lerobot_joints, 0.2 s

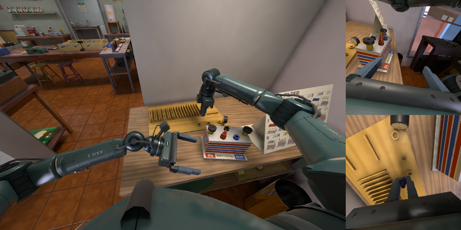R joints 72 41 -69 75 -105 94 130, 552 -283 88, 0 0 -100, -99 16 0, 17. L joints 57 26 -83 110 -69 31 -55, 299 -137 134, -26 -92 -29, -96 28 0, 110. Torso joints 424. Base. Camera 111 -18 509, 73 -16 -67, -21 -98 0
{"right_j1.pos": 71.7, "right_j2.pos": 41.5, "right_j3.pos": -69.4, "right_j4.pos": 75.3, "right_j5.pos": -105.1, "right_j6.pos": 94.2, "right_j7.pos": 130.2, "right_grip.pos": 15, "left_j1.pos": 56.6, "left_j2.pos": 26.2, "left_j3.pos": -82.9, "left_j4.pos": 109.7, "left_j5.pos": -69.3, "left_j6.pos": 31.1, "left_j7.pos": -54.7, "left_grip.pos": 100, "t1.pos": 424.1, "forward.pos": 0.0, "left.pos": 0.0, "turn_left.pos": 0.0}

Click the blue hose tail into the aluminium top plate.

{"right_j1.pos": 74.9, "right_j2.pos": 44.6, "right_j3.pos": -67.5, "right_j4.pos": 80.8, "right_j5.pos": -102.3, "right_j6.pos": 99.8, "right_j7.pos": 132.4, "right_grip.pos": 9, "left_j1.pos": 56.6, "left_j2.pos": 26.2, "left_j3.pos": -83.0, "left_j4.pos": 109.8, "left_j5.pos": -69.4, "left_j6.pos": 31.0, "left_j7.pos": -54.6, "left_grip.pos": 100, "t1.pos": 424.1, "forward.pos": 0.0, "left.pos": -0.1, "turn_left.pos": 0.0}
